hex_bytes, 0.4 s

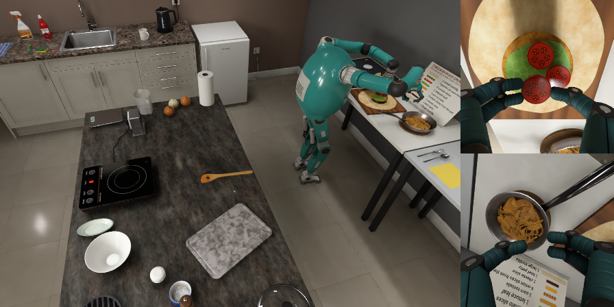R 1214 1100 1662, 21 98 -3, -72 17 67, 26, tips 0 -22 129, 12 21 131, -12 21 131. L 1155 1200 1930, 1 100 2, 100 -1 8, 34, tips 0 26 129, 12 -26 130, -12 -25 130. Base. Camera 2151, 0 69 72, 100 0 0

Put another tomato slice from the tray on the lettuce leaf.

800800800800800800CB680080080080080080080080080066F823836800800800D7A800800800800800800800800800800800800
